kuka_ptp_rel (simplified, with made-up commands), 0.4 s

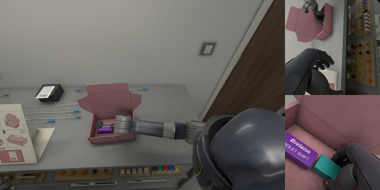R joints 47 40 -95 97 4 -82 80, 491 -148 872, 2 5 -100, 90 -43 0, 33, tips 15 22 124, 20 70 125, 4 69 125, -13 68 122, -27 85 111. L joints 99 51 -80 102 89 -80 -93, 403 349 982, 42 7 -91, -17 99 -1, 67, tips 15 -6 124, 21 -87 125, 4 -87 125, -12 -88 121, -27 -88 109. Torso joints 660. Base. Head -32 45. Camera 101 -42 1523, 60 -37 -71, -53 -85 0

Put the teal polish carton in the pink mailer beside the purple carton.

R: GRIP(45.6)
R: SET_thumb({thumb_x 0.7, thumb_y -16.2, thumb_z 1.3})
R: SET_index({index_x 0.1, index_y 13.3, index_z 0.7})
R: SET_middle({middle_x 0.0, middle_y 11.1, middle_z 0.7})
R: SET_ring({ring_x 0.3, ring_y 8.3, ring_z 0.3})
R: SET_little({little_x -0.4, little_y 8.7, little_z -3.0})
L: GRIP(66.5)
